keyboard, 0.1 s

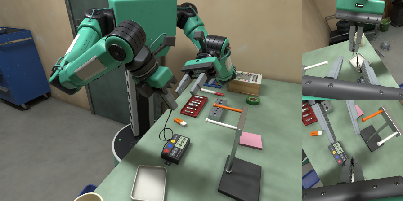R 47 272 436, 50 86 11, 59 -24 -77, 6. L 96 257 487, -55 42 -72, -64 34 69, 45. Camera 512, -2 51 86, 100 3 0

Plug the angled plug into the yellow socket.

R> d7 f15 w3 k4 q4 j1 x6 L> d8 r5 w10
